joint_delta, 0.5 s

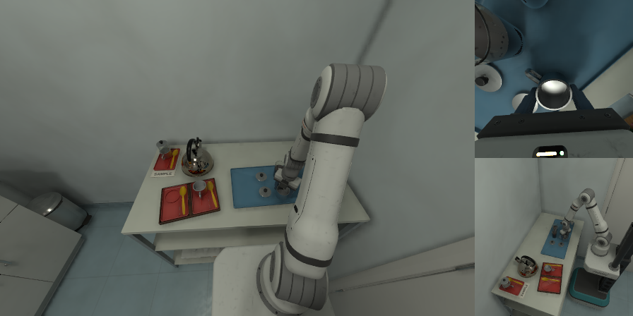R joints 17 29 132 0 19 24, 425 -110 880, 0 0 -100, -65 -76 0, 65. Torso joints 539. Base. Camera 4 145 1571, 69 -4 -72, -6 -100 0

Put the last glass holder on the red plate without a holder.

R476404500500596472492 B500500500
